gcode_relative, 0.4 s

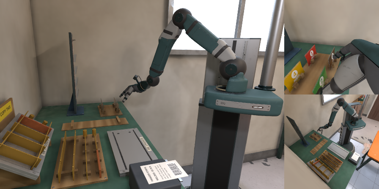R -20 -595 96, 41 -59 -70, -81 -58 1, 67, tips 15 -9 124, 15 103 125, 6 43 74. Base. Camera 1008 -102 412, -91 -32 -25, -34 94 2

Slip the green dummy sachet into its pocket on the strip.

G91 G1 X5.9 Y-8.6 Z-13.2 A0.1 B-0.7 C0.6 S67.3
